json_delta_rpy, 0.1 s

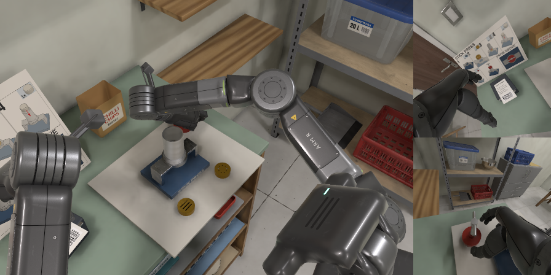R 613 -379 68, 27 -32 -91, -77 -64 0, 67, tips 15 6 124, 23 88 125, 7 88 125, -10 40 66, -21 39 60. L 601 92 298, 0 0 -100, -100 0 0, 96, tips 15 12 123, 21 -106 124, 4 -106 125, -13 -107 122, -28 -104 102. Base. Camera 199 254 858, 31 -58 -76, -87 -49 2

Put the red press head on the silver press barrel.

{"right": {"position": {"x": 2.9, "y": -3.3, "z": -9.2}}}
